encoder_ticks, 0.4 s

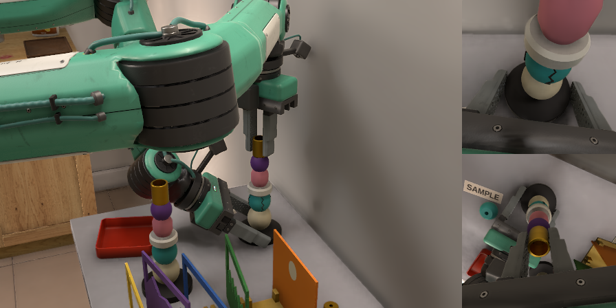R joints 98 22 -97 85 -82 87 -153, 640 -64 171, 0 0 -100, 57 -82 0, 23. L joints 94 3 -128 99 24 -65 -59, 638 -64 15, 81 -15 -57, -18 -98 0, 76. Torso joints 492. Camera 344 -905 590, 25 86 -44, 96 -29 -2
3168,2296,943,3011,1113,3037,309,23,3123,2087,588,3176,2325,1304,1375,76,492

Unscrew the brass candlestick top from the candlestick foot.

3168,2295,943,3008,1117,3039,370,34,3122,2086,587,3175,2322,1302,1377,66,492
